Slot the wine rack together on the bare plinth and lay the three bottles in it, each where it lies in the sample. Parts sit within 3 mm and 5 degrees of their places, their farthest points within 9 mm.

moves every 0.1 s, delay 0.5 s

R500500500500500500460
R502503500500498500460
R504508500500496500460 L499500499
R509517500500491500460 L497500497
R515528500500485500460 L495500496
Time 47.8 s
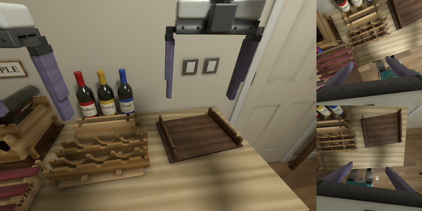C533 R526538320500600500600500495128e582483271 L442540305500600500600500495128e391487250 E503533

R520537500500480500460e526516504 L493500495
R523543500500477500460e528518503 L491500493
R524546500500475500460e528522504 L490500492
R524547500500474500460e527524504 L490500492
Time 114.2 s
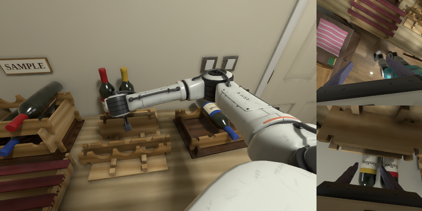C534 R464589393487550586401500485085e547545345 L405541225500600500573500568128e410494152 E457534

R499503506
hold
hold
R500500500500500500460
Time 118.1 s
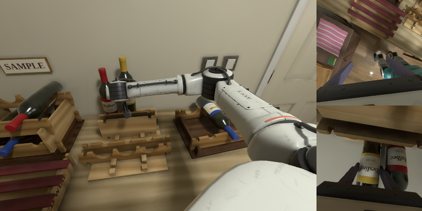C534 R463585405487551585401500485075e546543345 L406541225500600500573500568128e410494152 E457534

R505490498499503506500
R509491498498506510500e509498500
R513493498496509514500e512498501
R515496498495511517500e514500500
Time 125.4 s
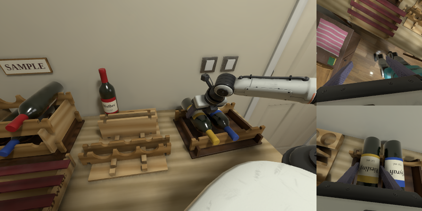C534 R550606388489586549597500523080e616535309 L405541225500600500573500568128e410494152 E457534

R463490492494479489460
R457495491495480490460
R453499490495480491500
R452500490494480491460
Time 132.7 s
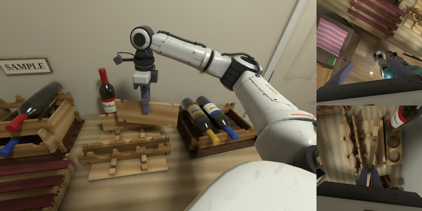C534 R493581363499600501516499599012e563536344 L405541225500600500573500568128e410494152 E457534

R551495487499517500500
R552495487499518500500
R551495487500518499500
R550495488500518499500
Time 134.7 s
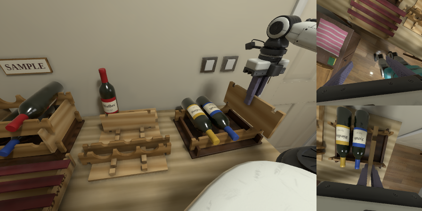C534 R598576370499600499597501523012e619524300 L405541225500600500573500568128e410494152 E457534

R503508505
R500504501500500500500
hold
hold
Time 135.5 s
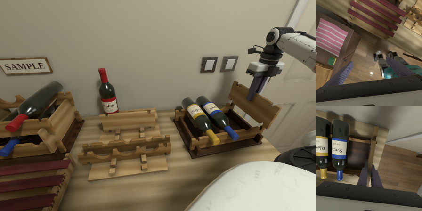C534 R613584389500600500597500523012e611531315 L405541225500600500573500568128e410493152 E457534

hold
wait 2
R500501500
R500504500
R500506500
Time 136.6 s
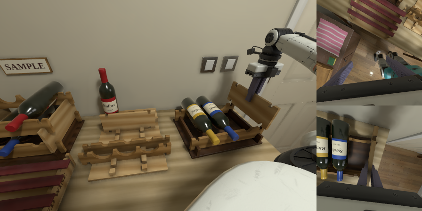C534 R612586389500600500597500523012e611531315 L405541225500600500573500568128e410493152 E457534

R500509501
R500509501
R500509501
R500510501
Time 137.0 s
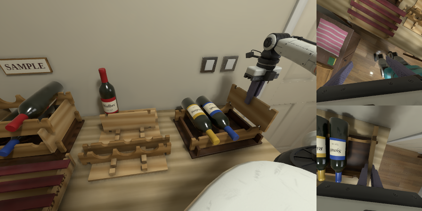C534 R612589389500600500597500523012e612531315 L405541225500600500573500568128e410493152 E457534

R500511501
R499513501
R499513500
R499511501
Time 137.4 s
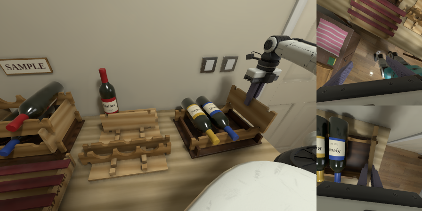C534 R612591390499600501597501523012e612530314 L406541225500600500573500568128e410493153 E457534

R499508500
hold
R499504501
R499502500
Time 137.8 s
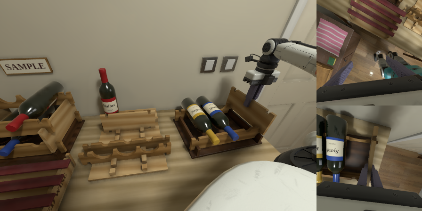C534 R612593389500600500597500523012e612531314 L405541225500600500573500568128e410493152 E457534

R499501500
hold
hold
R499501500500500500516
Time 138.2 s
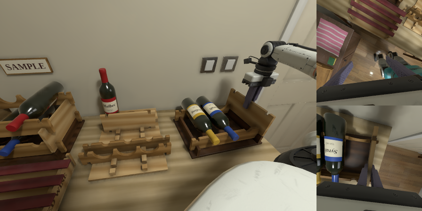C534 R613595390500600500597500523012e612531315 L406541225500600500573500568128e410493152 E457534

hold
hold
hold
hold
hold
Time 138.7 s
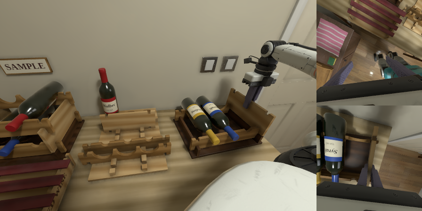C534 R612595389500600500597500523012e612531314 L405541225500600500573500568128e410493152 E457534

R500498500
R500494500
R500486500
R500478500
R497473500
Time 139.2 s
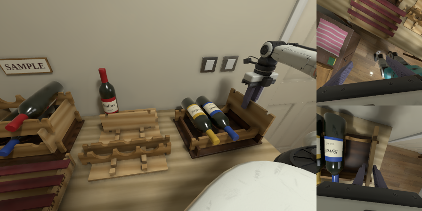C534 R612595389500600500597500523028e612531314 L405541225500600500573500568128e410493152 E457534

R490473500
R480479500500499500500
R468489500500498500500
R459498500500497500500
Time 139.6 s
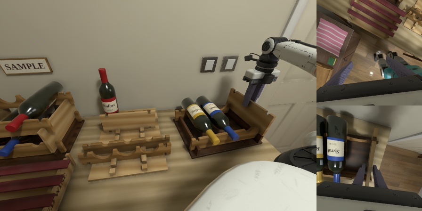C534 R612591389500600500597500523028e612531314 L405541225500600500573500568128e410493152 E457534

R452504499500497500500
R449507499500496501500
R448507499500493501500
R448507499499489500500
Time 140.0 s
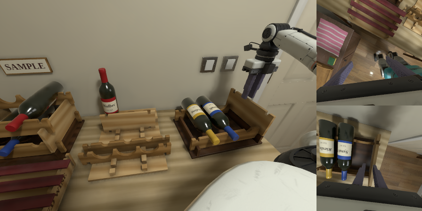C534 R606581389500600500597500524028e611531316 L405541225500600500573500568128e410493152 E457534

R448506498499484500500
R448505498500480501500
R448504497500477501500
R448504496500475500500e475515519
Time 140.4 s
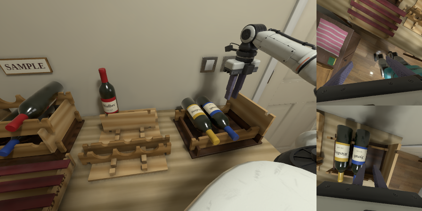C534 R585582389500600501596500530028e609534319 L405541225500600500573500568128e410493152 E457534

R448505497500475500500
R449505497500475501500
R449505496500475501500e471507516
R448504496500476500500e471497515
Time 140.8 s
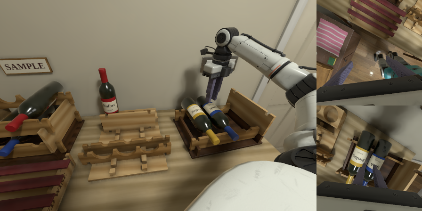C534 R565584388500600500587500549028e601541327 L405541225500600500573500568128e410493152 E457534

R448503497500476500500e470493514
R448504496500477500500e468494513
R448504496500480501500e467496511
R449504496500484501500
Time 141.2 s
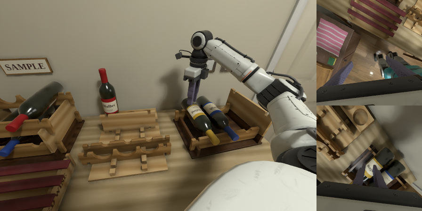C534 R542587386500600500562500578028e589548335 L405541225500600500573500568128e410494152 E457534

R449504496500486500500e461497508
R448504496500488500500e460493506
R448502496500489501500
R448503495501489501500
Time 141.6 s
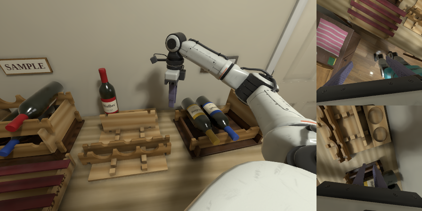C534 R519588385501600500530500595028e575546341 L405541225500600500573500568128e410493152 E457534

R449504495501489500500
R454504496500490500500
R461505497500492501500
R473506498501494501500
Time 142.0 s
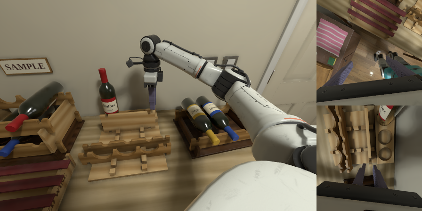C534 R493590382501600500506500600028e557544345 L405541225500600500573500568128e410493152 E457534

R485505499
R493503500501498501500
hold
R500501500500500500500
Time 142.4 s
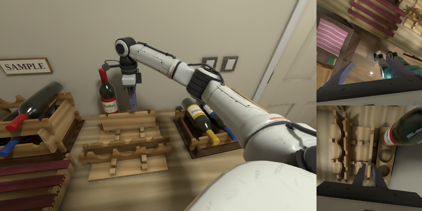C534 R472592380501600499490501599028e537543344 L406541225500600500573500568128e410493152 E457534

R500500500
hold
R500502500
R500505500
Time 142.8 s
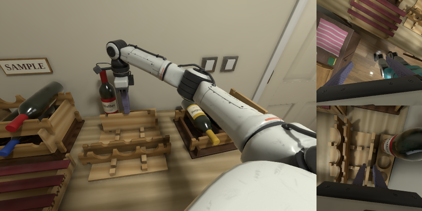C534 R466594380500600500485500599028e529543343 L405541225500600500573500568128e410493152 E457534

R500511500
R500518500
R500524500
R500526500
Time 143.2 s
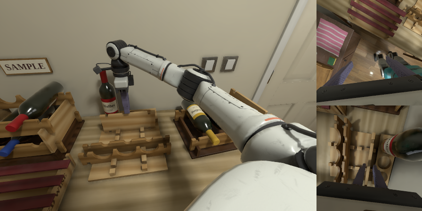C534 R466594380500600500485500599028e529543343 L405541225500600500573500568128e410494152 E457534

R500525500
R500521500
R500516500e502504500
R500510500
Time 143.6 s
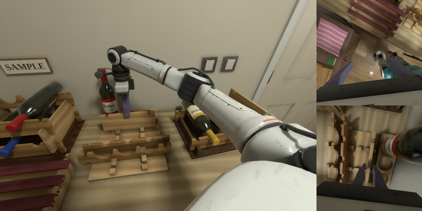C534 R466600380500600500485500599028e530546343 L405541225500600500573500568128e410494152 E457534

R500505500
hold
hold
R500499500500500500472
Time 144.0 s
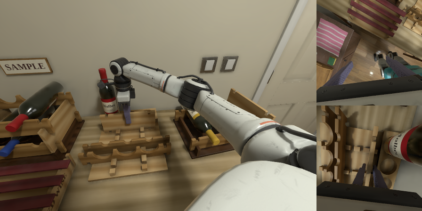C534 R466609380500600500485500599028e530551342 L405541225500600500573500568128e410494152 E457534

hold
R500500500
hold
hold
hold
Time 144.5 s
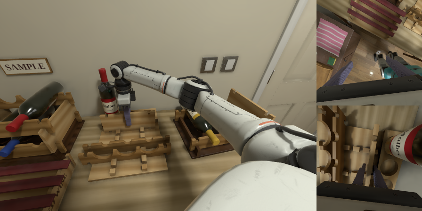C534 R466612380500600500485500599028e531551342 L405542225500600500573500568128e410494152 E457534

hold
hold
R500496500 Le502504501
R500491500
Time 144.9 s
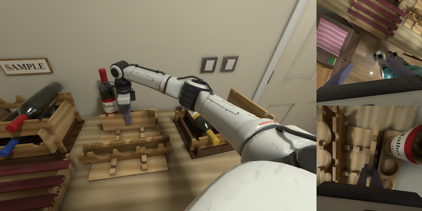C534 R466612380500600500485500599012e531551342 L405542225500600500573500568128e410494152 E457534

R500481500
R500472500
R500469500
R500467500
R500469500
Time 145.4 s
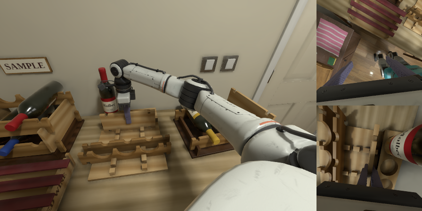C534 R466610380500600500485500599012e531550342 L405540225500600500573500568128e410492152 E457534

R500472500
R500479499
R499487499
R500495500
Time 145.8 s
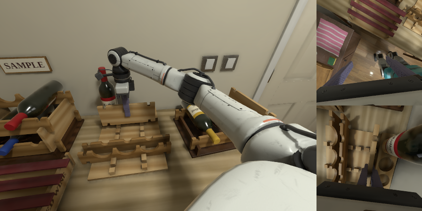C534 R466598380500600500485500599012e530546343 L405540225500600500573500568128e411493152 E457534

hold
hold
hold
R500499500
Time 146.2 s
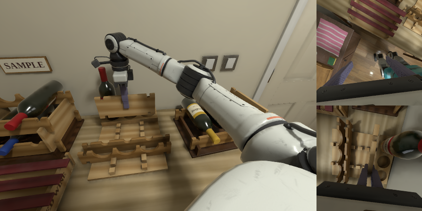C534 R466587379500600500485500599012e528540342 L405540225500600500573500568128e411493152 E457534

hold
hold
R500499500
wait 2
R503499500500502500500
R507498499500504500500
R514498498500508500500
R520497496500512500500
R525497496499516500500e529500506
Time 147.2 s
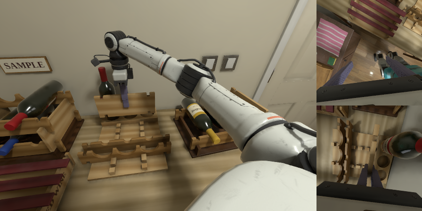C534 R466586380500600500485500599012e528539342 L405540225500600500573500568128e411493152 E457534

R528496496499518500500e533496505
R530495495500518500500e534494503 Le500499501
R530496495500518500500e533492502
R531498496499519500500e532497500
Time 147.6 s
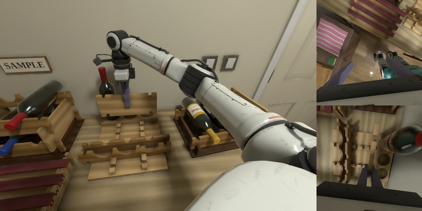C534 R469586379500600501492499600012e532540343 L406540225500600500573500568128e411493152 E457534

R532498496499519500500e530500499
R534499496499518500500e533503497
R535498497499518500500e531501496
R535499497499518500500e532501494
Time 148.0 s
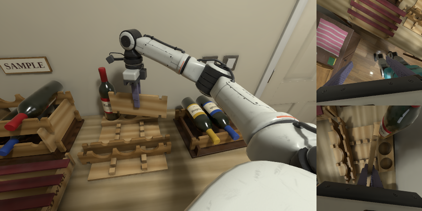C534 R481585377500600501518499598012e546540345 L405540225500600500573500568128e411493152 E457534

R535500497500518499500
R535500497500519499500
R534499496499519500500
R533499496499518500500
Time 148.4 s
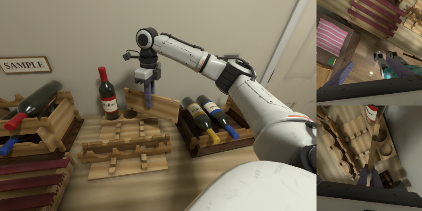C534 R495584376500600501545500589012e560539345 L406540225500600500573500568128e411493152 E457534

R532499497500518500500
R529500497500518500500
R527500497499518500500
R525500498499518499500
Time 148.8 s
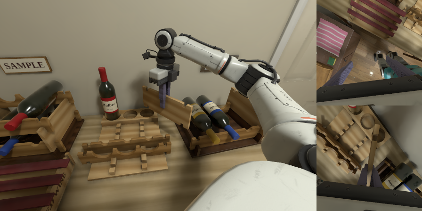C534 R509584375500600501565499576012e574540342 L405540225500600500573500568128e411493152 E457534

R523501498500517499500
R518504498500514500500
R513506498500510500500
R507507499500505500500
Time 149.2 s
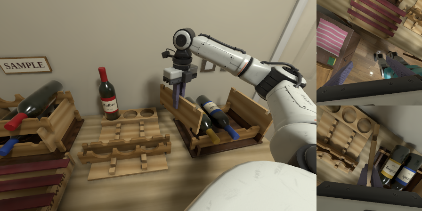C534 R523584373500600501584500554012e586540337 L405540225500600500573500568128e411493152 E457534

R503505500500502500500
R501502500
hold
hold
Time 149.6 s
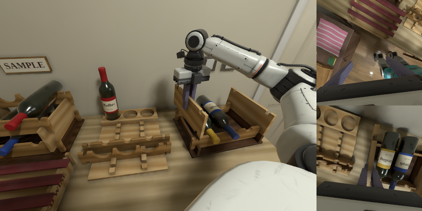C534 R534585372500600500595500530012e594540332 L405540225500600500573500568128e411493152 E457534

R500502500
R501505500
R501507500
R501508500
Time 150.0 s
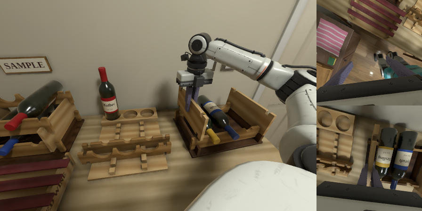C534 R537587372500600500597500523012e596540331 L405540225500600500573500568128e411493152 E457534

R501508500
R500508500
R500508500
R500508500
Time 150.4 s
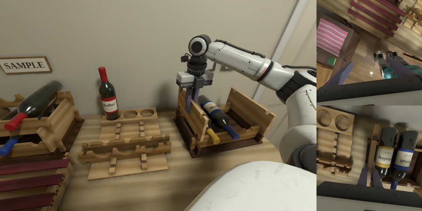C534 R537589372500600500597500523012e596540330 L405540225500600500573500568128e411493152 E457534

R500509500
R500509500
R501508500
R501508500
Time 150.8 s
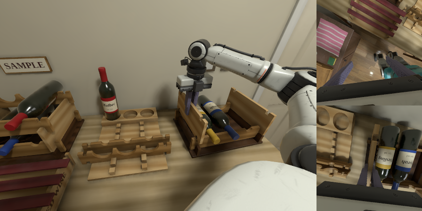C534 R537592372500600500597500523012e597541330 L405540225500600500573500568128e411493152 E457534

R500510500
R500512500
R500515500
R501514501
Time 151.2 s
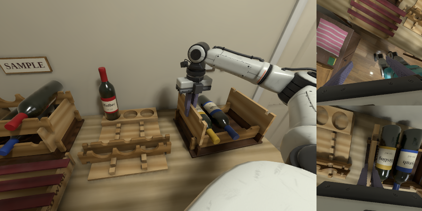C534 R537594372500600500597500523012e597541330 L405540225500600500573500568128e411493153 E457534

R500509500
hold
R500504500
R500502500
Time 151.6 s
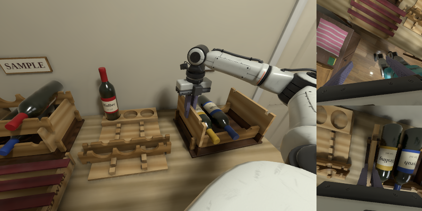C534 R537597372500600500597500523012e597541330 L405540225500600500573500568128e411493153 E457534

R500501500
hold
hold
R500502500500500500516
